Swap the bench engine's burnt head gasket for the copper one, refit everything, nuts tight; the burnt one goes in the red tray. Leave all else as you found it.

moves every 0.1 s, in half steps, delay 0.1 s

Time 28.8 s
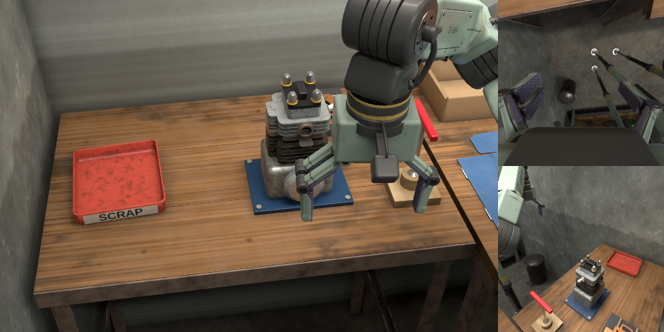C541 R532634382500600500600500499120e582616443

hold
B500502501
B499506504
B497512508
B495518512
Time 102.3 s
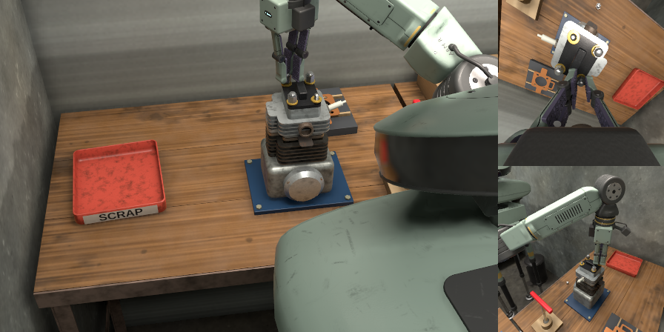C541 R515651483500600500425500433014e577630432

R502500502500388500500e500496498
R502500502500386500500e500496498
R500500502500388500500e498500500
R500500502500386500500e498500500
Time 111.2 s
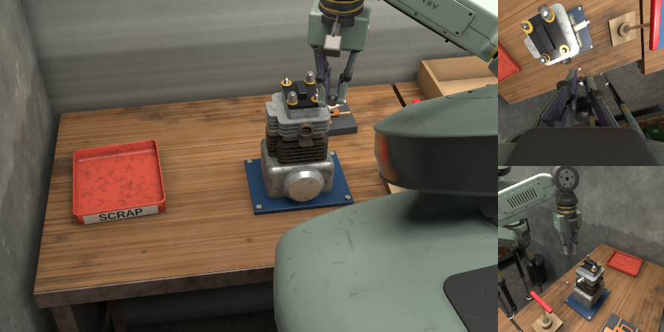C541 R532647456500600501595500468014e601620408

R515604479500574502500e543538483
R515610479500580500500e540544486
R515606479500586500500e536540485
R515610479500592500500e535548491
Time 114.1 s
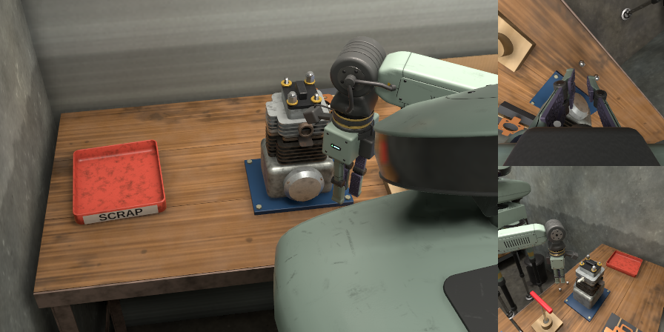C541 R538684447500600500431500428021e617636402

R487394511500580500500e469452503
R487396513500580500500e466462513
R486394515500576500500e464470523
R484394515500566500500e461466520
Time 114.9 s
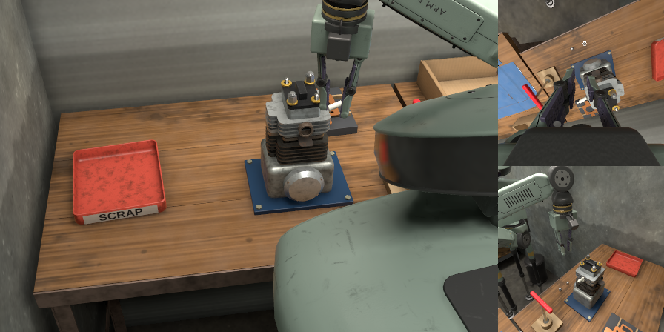C541 R531644453499600500405499530021e602620407

R436512566500570498500e436502559
R434518565500566498500e434506557
R448518550502552500500e451514546
R468522532502532500500e473516529
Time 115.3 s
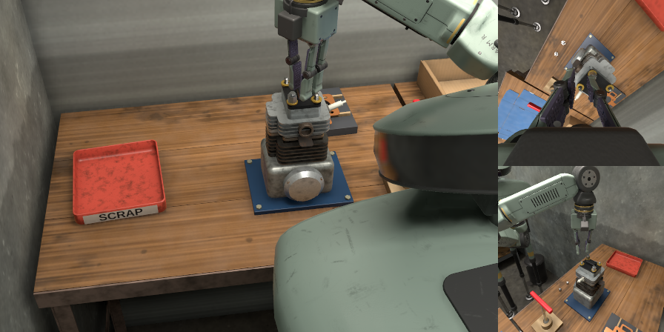C541 R518645466501600499431501573021e589619418

R486526517502516500500
R495526505
R500520500
R502510500
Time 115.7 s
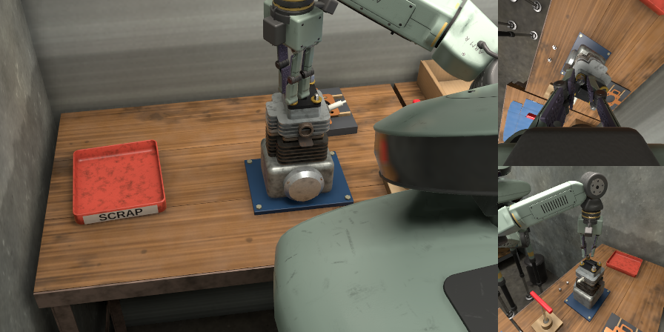C541 R515650469501600500440500580021e586622422

hold
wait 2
R500500500500500500479
hold
hold
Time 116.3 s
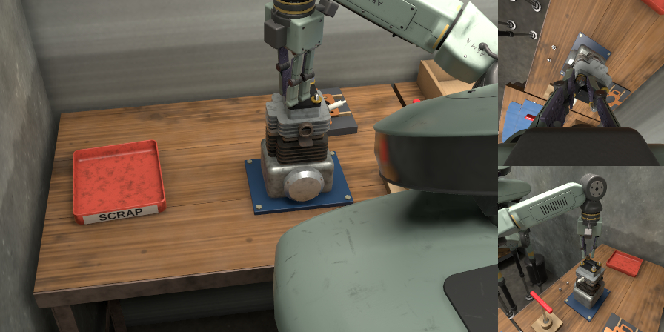C541 R516651469500600500439500580019e586622422

hold
hold
hold
R500500500500496500500
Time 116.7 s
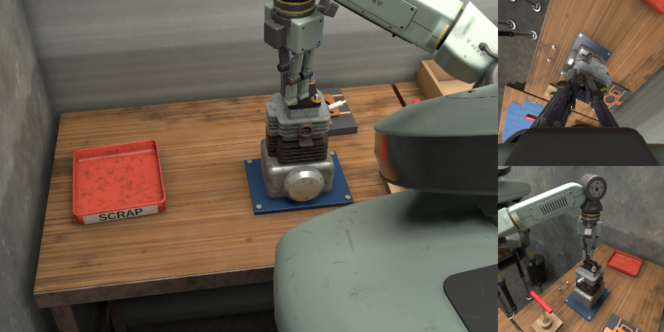C541 R516651469500600500440500580014e586622422

R500500500500492500500
R500500500500488500500
R500500500500488500500
R500500500500488500500
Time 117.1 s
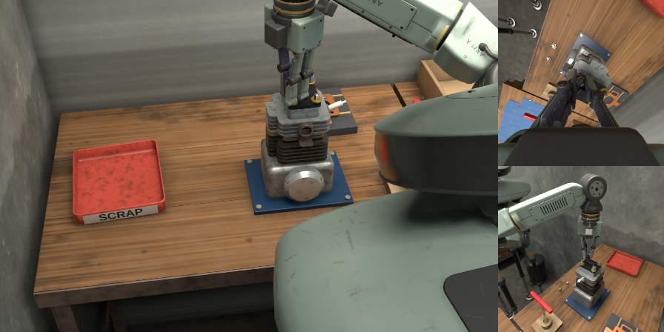C541 R516651469500600500436500577013e586623423

R500500500500486500500
R500500500500484500500
R500500500500484500500
R500500500500482500500
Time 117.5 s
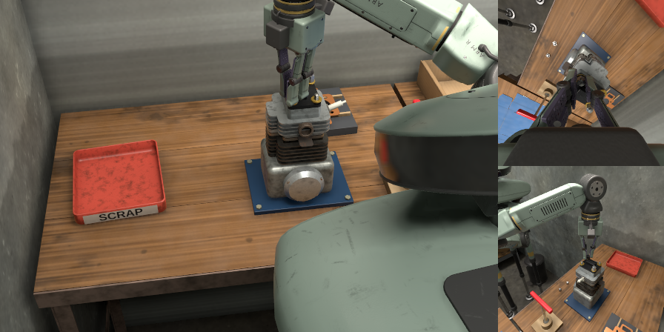C541 R516651469500600500429500570013e586624423

R500500500500480500500
R500500500500478500500
R500500500500474500500
R500500500500466500500
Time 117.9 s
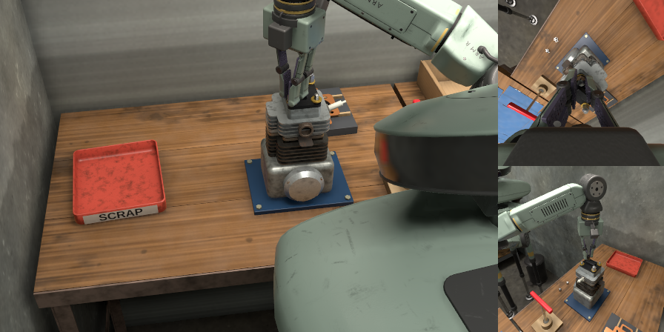C541 R516651469500600500419500559013e586625424

R500500498500454500500
R500500498500440500500
R502500498500424500500
R502500498500410500500
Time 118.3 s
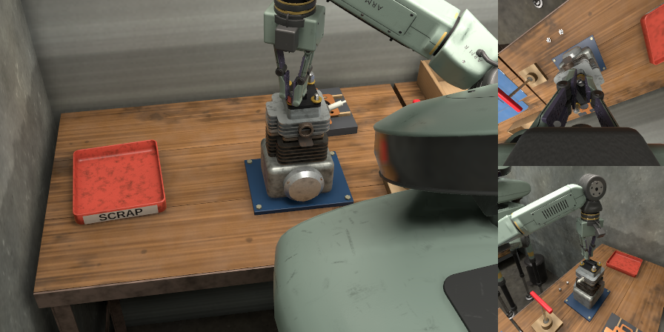C541 R516651468500600500404500529013e586628426

R502500500498398500500e498516510
R502500500498392500500e500502502
R502500500500386500500e502498498
R502500500500384500500e502500498
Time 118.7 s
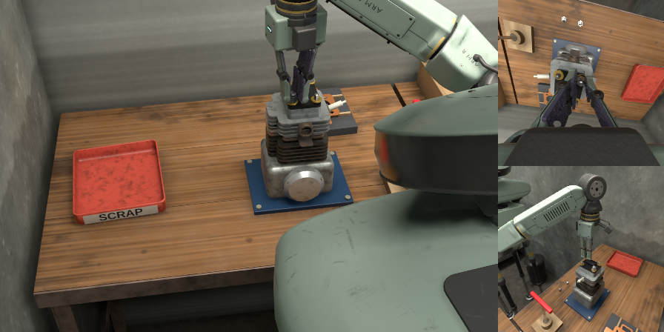C541 R516651468500600500409500459013e586631428

R502500502500388500500e500500498
R502500502500388500500e500500498
R502500502500388500500e500500500
R502500502500386500500e500500500
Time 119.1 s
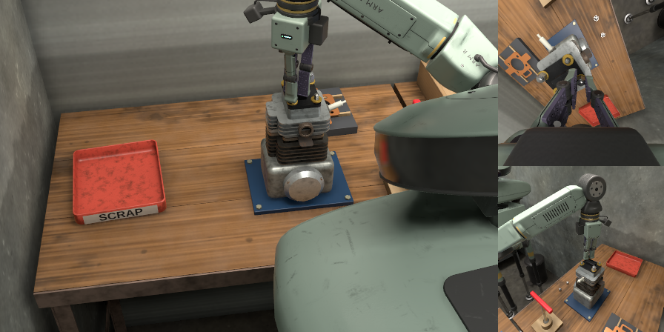C541 R517651469500600500469500405013e586631428

R499500504500388500500e500500500
R499500504500386500500e498500502
R499500504500386500500e498500502
R499500504500386500500e498500502
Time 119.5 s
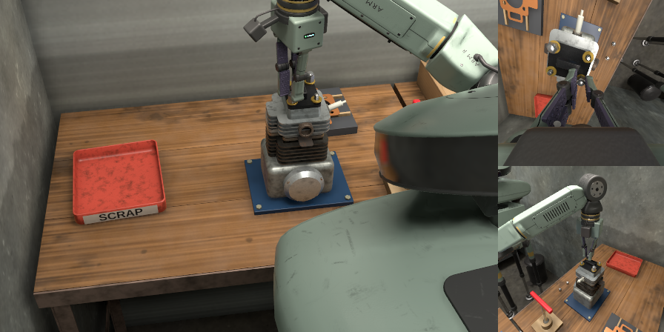C541 R517651469500600500550500413013e586631428

R498500502502386500500e498500502
R498500502502386500500e498500502
R498500502500388500500e498500502
R498500502500384498500e498498502
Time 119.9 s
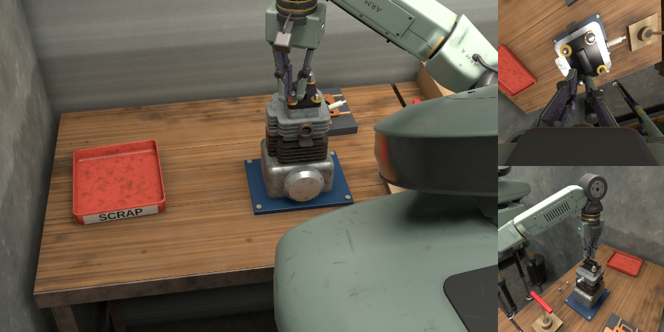C541 R516651470500600500598500478013e586631428

R496500501500386498500e496498501
R498500502500410500500e498498500
R498500502500454500500
hold
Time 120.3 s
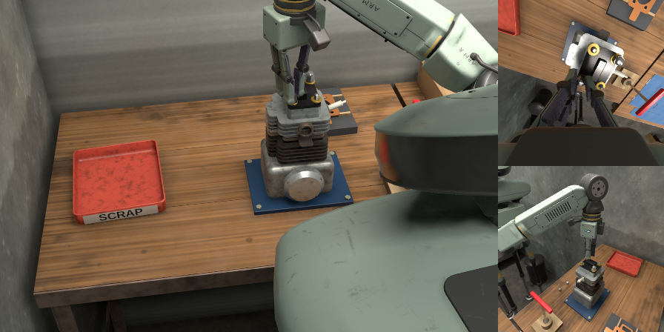C541 R516651470500600500585500553013e585631429

hold
R500500502502504500510
R500500502502510500508
R500500500500532500500
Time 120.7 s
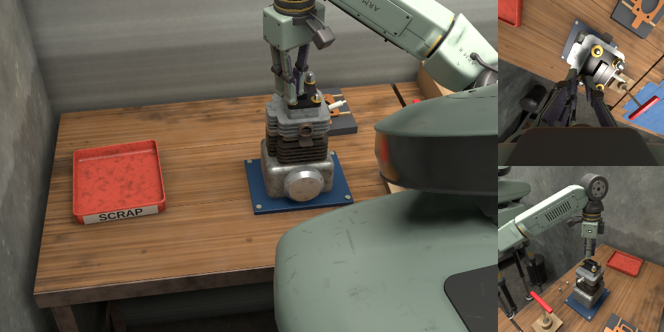C541 R516651470500600500582500557014e585631428

R500500498500556500500
R502500498500582500500
R503500497500602502500
R503500497500612502500e507462471
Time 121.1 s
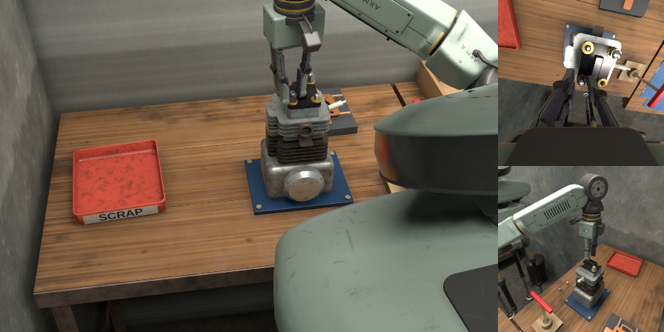C541 R516651470501600500598499522022e586628426

R500500498500614500500
R500498500500612500500e501482488
R498498500500612500500e502502500
R500502500500614500500e502502500
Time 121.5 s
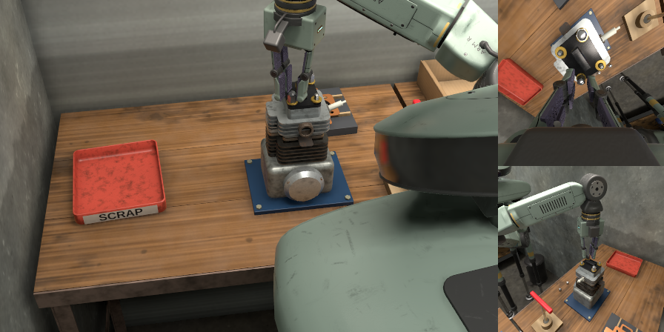C541 R516650469500600500583500444022e586621421

R500502500500614500500e502504500
R500500500500614500500e502500498
R500500500500614500500e502502500
R500500500500616500500e502502500
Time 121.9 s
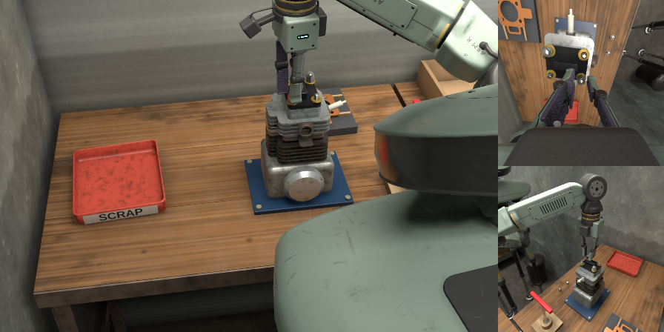C541 R516651469500600500514500401022e586621422

R500500500500614500500e500500498
R500500500500614500500e500502500
R500500500500616500500e500500498
R500500500500614500500e502500498
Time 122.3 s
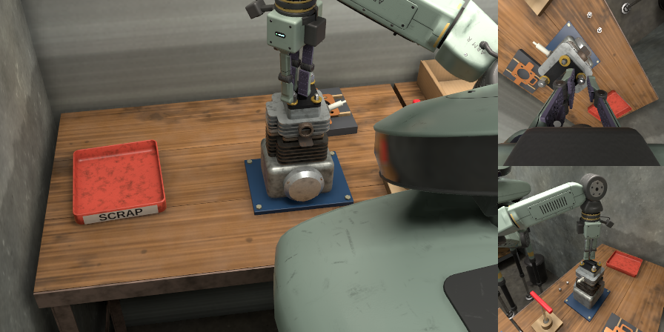C541 R516651469500600500436500423022e586621422

R500500500500614500500e502502502
R500500500500614500500e500500500
R500500500500612500500e500502500
R500500500500614500500e500500498
